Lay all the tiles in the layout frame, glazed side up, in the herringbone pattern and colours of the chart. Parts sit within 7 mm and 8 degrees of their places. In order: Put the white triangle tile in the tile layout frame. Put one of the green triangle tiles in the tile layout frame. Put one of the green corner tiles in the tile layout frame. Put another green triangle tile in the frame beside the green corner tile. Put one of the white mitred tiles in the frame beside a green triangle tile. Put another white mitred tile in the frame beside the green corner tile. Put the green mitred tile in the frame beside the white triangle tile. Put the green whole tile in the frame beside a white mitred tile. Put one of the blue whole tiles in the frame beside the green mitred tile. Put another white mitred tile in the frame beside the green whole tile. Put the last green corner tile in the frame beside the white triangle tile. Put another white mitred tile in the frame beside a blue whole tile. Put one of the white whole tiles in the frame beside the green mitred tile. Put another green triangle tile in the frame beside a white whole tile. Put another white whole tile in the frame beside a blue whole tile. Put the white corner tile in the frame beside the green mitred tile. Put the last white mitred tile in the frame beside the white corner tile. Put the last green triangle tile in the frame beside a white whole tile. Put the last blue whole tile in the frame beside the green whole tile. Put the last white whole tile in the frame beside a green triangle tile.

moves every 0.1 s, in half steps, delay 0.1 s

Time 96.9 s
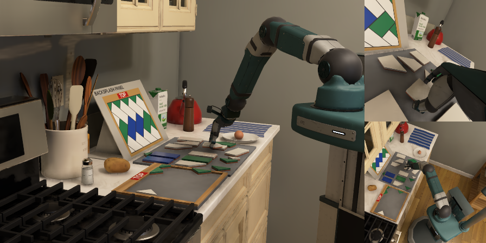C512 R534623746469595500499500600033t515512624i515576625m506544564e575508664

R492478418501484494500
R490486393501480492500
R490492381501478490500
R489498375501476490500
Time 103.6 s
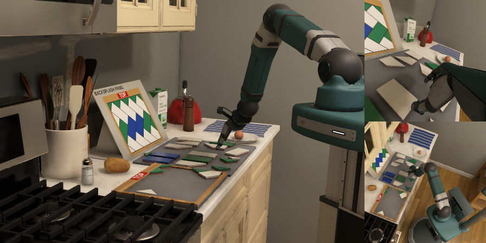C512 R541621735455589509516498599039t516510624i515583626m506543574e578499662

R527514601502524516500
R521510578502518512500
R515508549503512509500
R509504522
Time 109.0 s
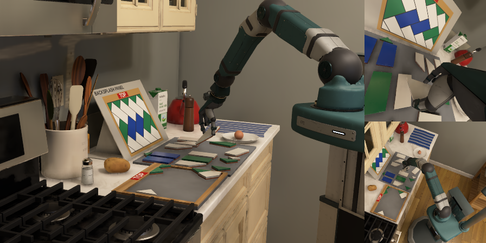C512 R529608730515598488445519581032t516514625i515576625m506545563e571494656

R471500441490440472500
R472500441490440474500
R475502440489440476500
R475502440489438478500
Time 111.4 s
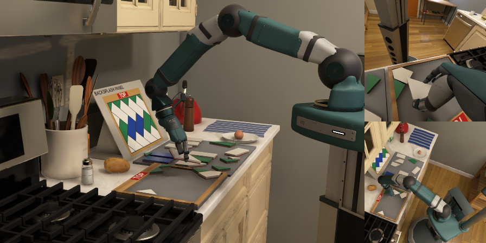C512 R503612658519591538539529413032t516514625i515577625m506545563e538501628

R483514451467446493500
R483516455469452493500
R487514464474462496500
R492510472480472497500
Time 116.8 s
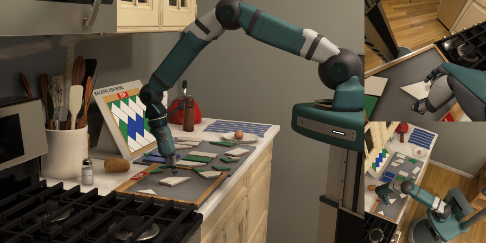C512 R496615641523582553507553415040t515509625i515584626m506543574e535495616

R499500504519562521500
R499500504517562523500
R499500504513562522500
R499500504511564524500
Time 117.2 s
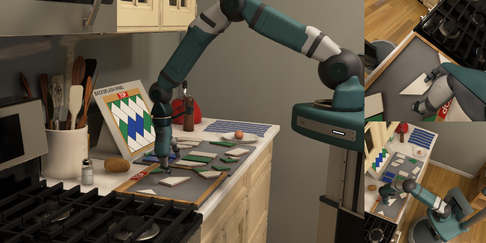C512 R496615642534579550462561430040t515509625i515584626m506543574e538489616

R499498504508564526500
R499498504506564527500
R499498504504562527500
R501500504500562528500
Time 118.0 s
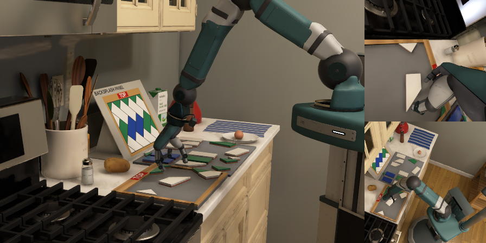C512 R496616643534592519406535499040t515509625i515584626m506543574e544481618

R505514505491558533500
R507516505489558535500
R507518505487554534500
R508518503487550534500
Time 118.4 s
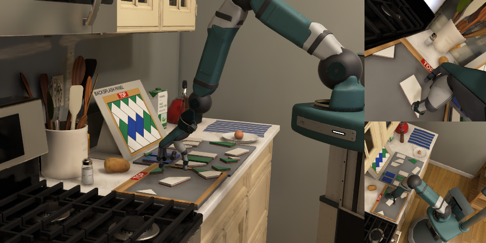C512 R496619643514599500408512538040t515509625i515584626m506543574e545481620

R508516503488540528500
R506512503491528521500
R502506502496514512500
hold
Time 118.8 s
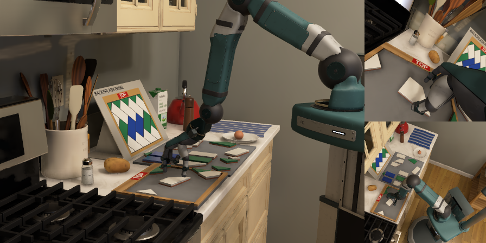C512 R497622643494599491420500560040t515509625i515584626m506543574e544484623

R502502500
hold
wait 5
R496510497498500500500
R495520493
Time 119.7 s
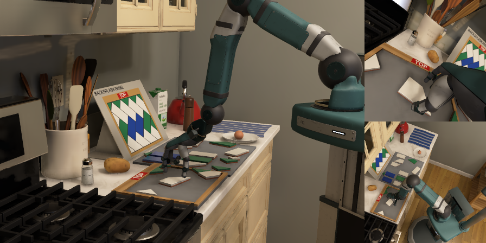C512 R497622643493599492420500560040t515509625i515584626m506543574e544485623

R495526493
R497524495
R498516498
R500510498
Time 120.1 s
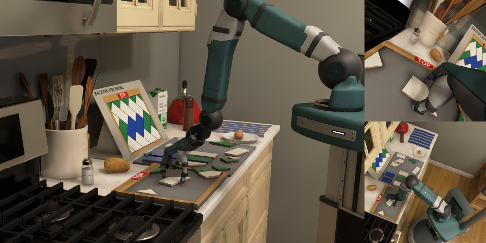C512 R496627642493599491420500560040t515509625i515584626m506543574e541489624

hold
hold
Rt500502500i500497500
Rt500506500i500493500m500500498
Rt500510499i500489499m500500497
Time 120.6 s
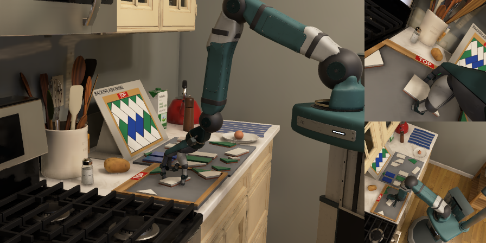C512 R496628642493599491420500560040t515509625i515584626m506543574e541490624

Rt500511499i500489499m500500497
R498500500t501511499i501490499m500500497
R498492500i501490499m500500497
R500484500t501511499i501490499m500500497
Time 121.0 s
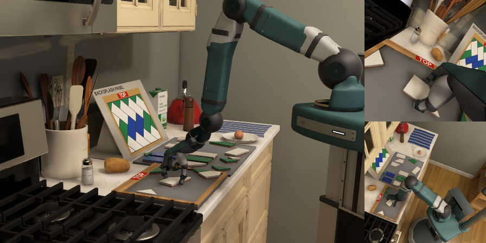C512 R496628642493599491420500560031t515514624i515577625m506543570e541490624

R500478500m500500497
R502476500i501490499m500500497
R500482500
Rm500500497
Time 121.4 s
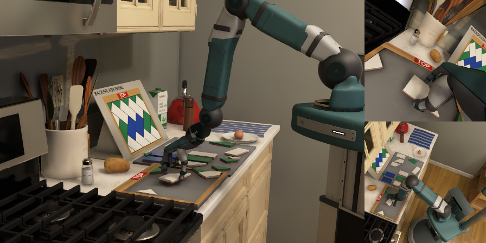C512 R496624642493599491420500560031t515515625i515577625m506543566e542487623

hold
hold
R500486516498508502500m500501499
R501476536495516505500
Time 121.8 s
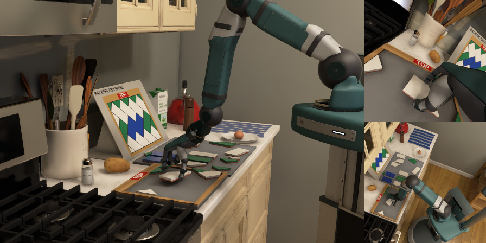C512 R496624642493599491420500560031t515515625i515577625m506543564e543486623

R501476571491530509500
R501482601488542514500
R500492617487548516500
R502502618487548518500
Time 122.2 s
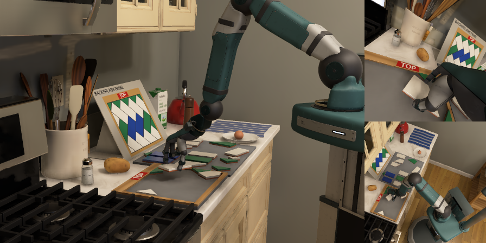C512 R495619655485598487434500575031t515515625i515577625m506544563e547484628

R504510596490538515500
R506510566495524509500
R505506535497512506500
R504502513
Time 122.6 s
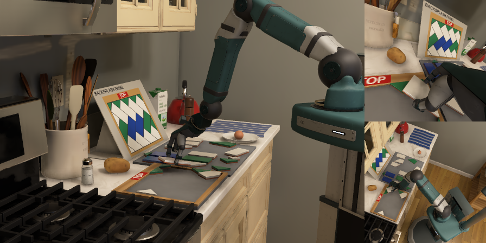C512 R495620674471595485456501590031t515515625i515577625m506544563e550489637

hold
hold
hold
R500500500500500500500
hold
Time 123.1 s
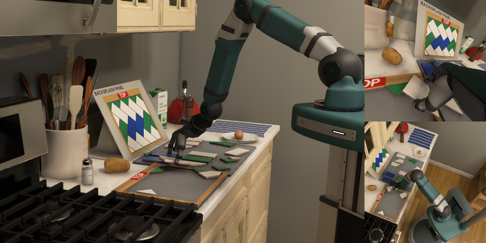C512 R495621676470594485458501591031t515515625i515577625m506544563e550490638

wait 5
R500506500
R502514500502500502500
R500518500
R500516500
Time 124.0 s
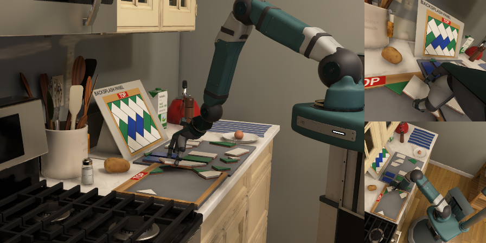C512 R495623676469594486458500591031t515515625i515577625m506544563e550491638

R500512500
R502508500
R500506500
R500506500
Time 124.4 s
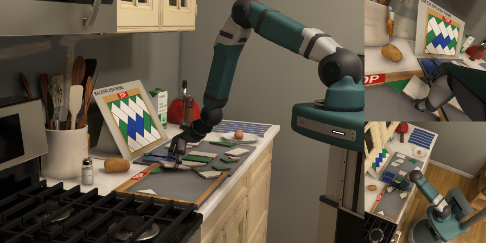C512 R495625676469594486459500591031t515515625i515577625m506544563e549494639

hold
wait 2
Rt500508499i500492499m500501500
Rt500503500i500497500m500501500
Rt500499500i500501500m500499500
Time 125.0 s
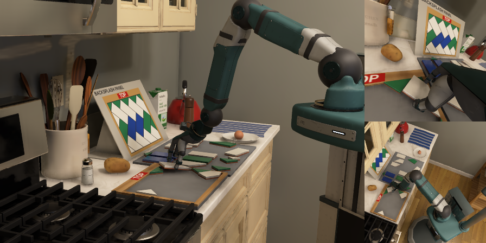C512 R495626676469594486459499591032t515515624i515577625m506545563e549495639

Rt500497500i500503500m500499500
Rt500496500i500504500
hold
Rt500499500m500499505
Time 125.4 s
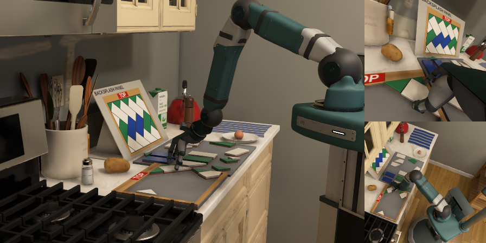C512 R495626676469594486459500591037t515511625i515581626m506544563e549495639

Ri500501500m500500506
Rm500500506
Rm500500506
Rm500500505
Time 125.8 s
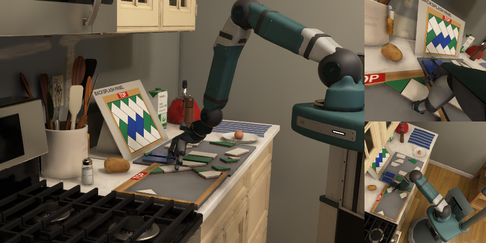C512 R495626676469594486458500591037t515511625i515582626m506544569e549495639

Rm500500504
hold
Rt500498500i500502500
R500494500
R500488502500502500500
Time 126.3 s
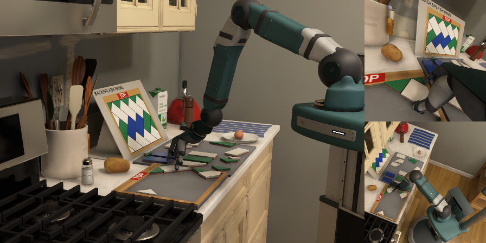C512 R495626676469594486459500591038t515510625i515583626m506543574e549495639

R507482509500504502500
R515478522500508502500
R535482552499516504500
R552490581497526506500
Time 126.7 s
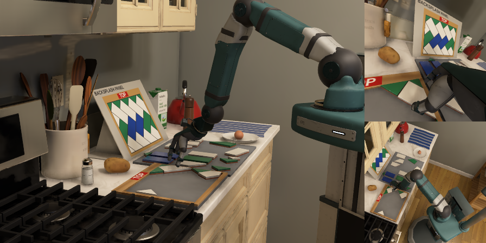C512 R497622678467594487461499592040t515509625i515584626m506543574e551492640

R566496599497530508500
R571500606499532508500
R573502608501532508500
R573500608500532510500
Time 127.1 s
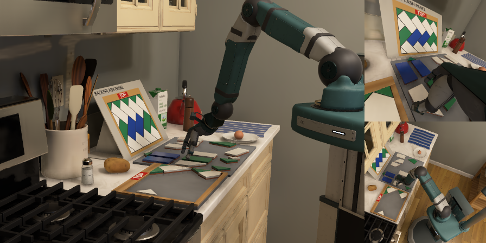C512 R508621697461592493481500598040t515509625i515584626m506543574e559493648

R574500610500532510500
R576502611501530508500
R574500610503528509500
R574500610503528509500
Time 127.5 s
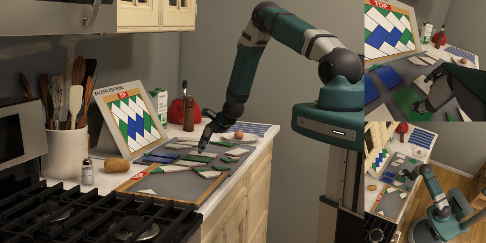C512 R523621720454589502503499600040t515509625i515584626m506543574e568497657

R576500611503528509500
R577504609503526509500
R575506608503526509500
R573508608503524509500
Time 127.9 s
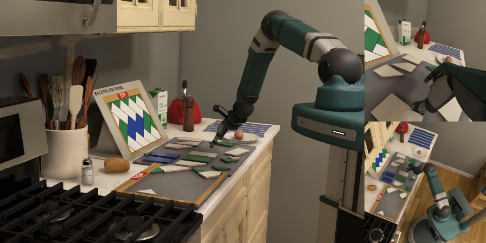C512 R538621743449585513523499597040t515509625i515584626m506543574e578504664

R571510604503524509500
R567510595503520509500
R555508577503516507500
R542508555503512505500
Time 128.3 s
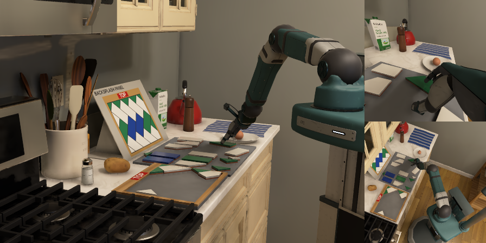C512 R551623765447582522539500592040t515509625i515584626m506543574e586516670

R524504530
hold
hold
hold
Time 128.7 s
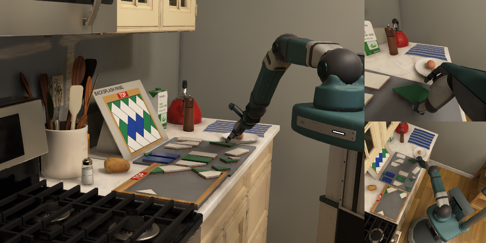C512 R557624773446580526543500590040t515509625i515584626m506543574e589522671

hold
hold
hold
R489512506503502507500
R478522513504504511500
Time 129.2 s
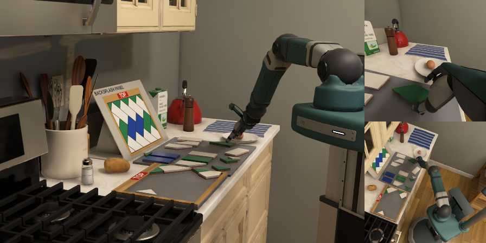C512 R557624773446580526544500590040t515509625i515584626m506543574e589522671

R476528514505504509500
R480524511503502507500
R487518506
R496510501
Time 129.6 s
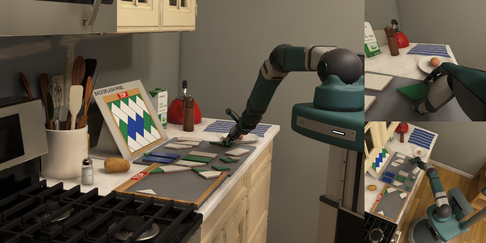C512 R552629776442576529546500589040t515509625i515584626m506543574e587530671

R500504500
hold
Ri500501500
R498504500t499500500
Rt499505500i500496500
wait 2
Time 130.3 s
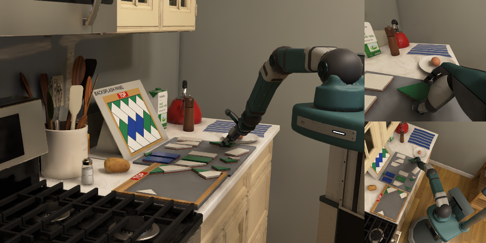C512 R552630776442576530546500589040t516509625i516584626m506543574e587532671

Rt499504500i500495500
hold
R502504498t499503500i500495500
Rt499504500i499500500
Rt498499500
Rt499503499i500496499
Rt499507499i500491499m500500497
R502502498t499510499i500488499
R500492498t499510499i500490499m500500497
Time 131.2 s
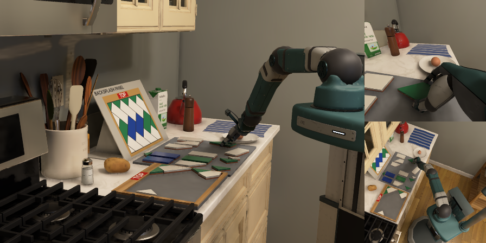C512 R552630776442576530546500589033t517514624i516579625m506543573e587532671

R500482500t499511499i500489499m500500497
R500470500t501512499m500500497
R500466498m500500497
R500474500
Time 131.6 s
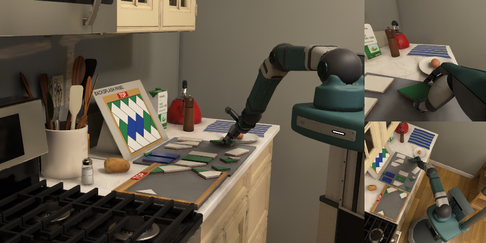C512 R552627776442576530546500589031t515514624i515577626m506544569e587529671

Rt501511499m500500497
hold
R498500500i502488498m500500497
R497496495
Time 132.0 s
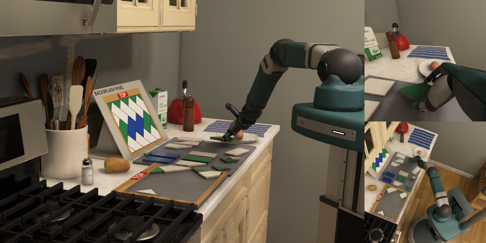C512 R552624776442576530546500589031t515515624i515578626m506544566e587526671

R494484485500498498500
R489472468501494496500m500501498
R477466436499490494500
R467468408499486492500
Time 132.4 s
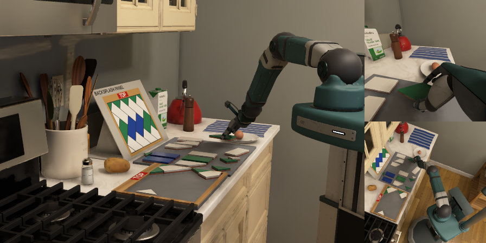C512 R550620771443577528543499590032t515514625i516577625m506544563e586520670

R462478391500482490500
R457492382500480490500
R456500378500478490500
R454502376500478490500
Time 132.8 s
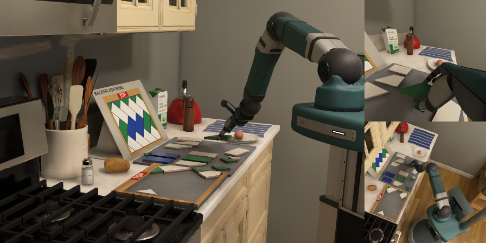C512 R543616748445581521531496595032t515514625i516577625m506545562e581504665

R454504378500476490500
R456508388500478490500
R463510411499482492500
R471510435499486496500
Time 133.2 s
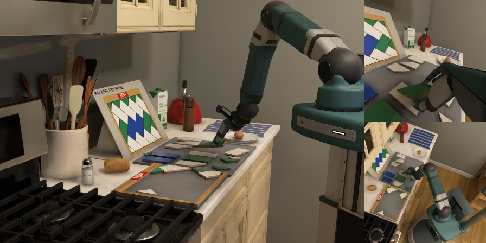C512 R535618724448585513515494599032t515514625i516577625m506545562e575496659

R483508463498492498500t502511499i500490499
hold
hold
hold
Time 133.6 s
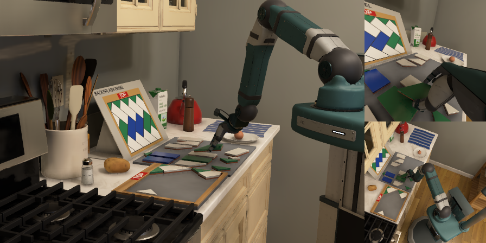C512 R532619718449585510511494599032t516514625i515577626m506545562e572494657

R496498497
B500500506
B500500516
B500500530
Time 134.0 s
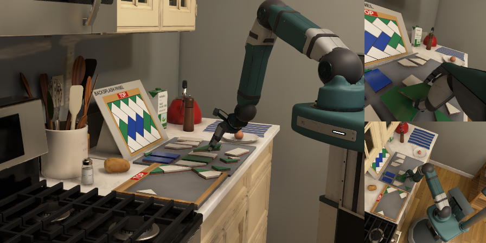C512 R530619717449585509509495599032t516514625i515578626m506545562e572494657

B500500542
R498500498 B500500553
B500500561
B500500569
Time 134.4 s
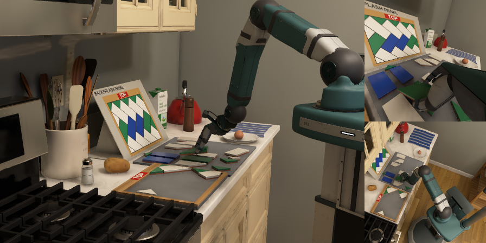C512 R515619704448585503496495600032t516514625i515578626m506545562e565494651

B500500574
B500500578
B500500580
B500500579
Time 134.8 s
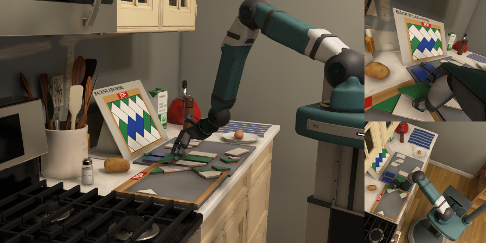C512 R494619678449585491475495597032t516514625i515578626m506545562e554494638

B500500577
B500500573
B500500566
B500500558
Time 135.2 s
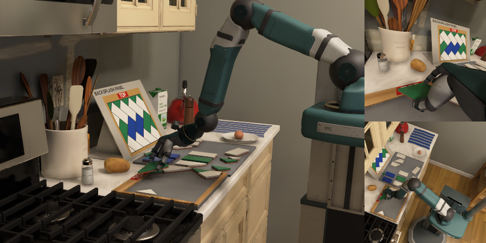C512 R479619648452585480454495589032t516514625i515578626m506545562e546494622

B500500549
Rt500511498i502489498 B500500537
B500500525
R500500502 B500500513
